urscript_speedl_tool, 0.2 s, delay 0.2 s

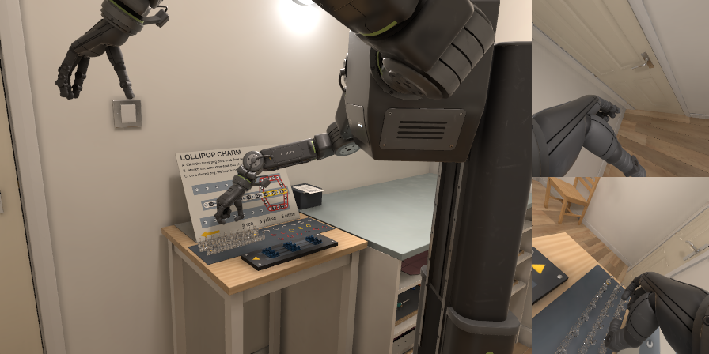R -106 396 1049, 0 100 -1, -81 0 -59, 21, tips 13 16 90, 14 62 91, 5 36 62, -8 34 55, -18 33 50. L -281 5 636, 0 100 0, 100 0 -8, 81, tips 13 10 103, 18 -89 104, 3 -89 105, -11 -90 102, -24 -88 86. Base. Camera 466, 0 23 97, 100 -1 0

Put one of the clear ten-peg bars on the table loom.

speedl(in_tool([0.000, 0.004, 0.001, 0.00, 0.00, 0.00]), a=5) # right
rq_move(189) # right
set_thumb([0.000, 0.000, 0.000]) # right
set_index([0.000, 0.000, 0.000]) # right
set_middle([0.000, 0.000, 0.000]) # right
set_ring([0.000, 0.000, 0.000]) # right
set_little([0.000, 0.000, 0.000]) # right
speedl(in_tool([0.000, 0.000, 0.000, 0.00, 0.00, 0.00]), a=5) # left
rq_move(0) # left
set_thumb([0.000, 0.000, 0.000]) # left
set_index([0.000, 0.000, 0.000]) # left
set_middle([0.000, 0.000, 0.000]) # left
set_ring([0.000, 0.000, 0.000]) # left
set_little([0.000, 0.000, 0.000]) # left
set_base([0.000, 0.000, 0.00])
